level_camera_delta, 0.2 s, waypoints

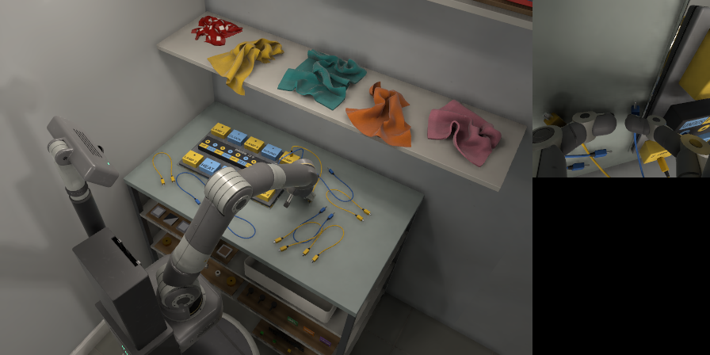R 119 1369 1172, -3 87 50, -85 -29 45, 9, tips 0 -18 158, 30 125 157, 0 15 160, -30 125 157. Base. Camera 1381, 0 74 67, 100 0 0

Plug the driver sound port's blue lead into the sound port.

R499501500500500500502t500498500i500500500m500501500r500500500 B500500500
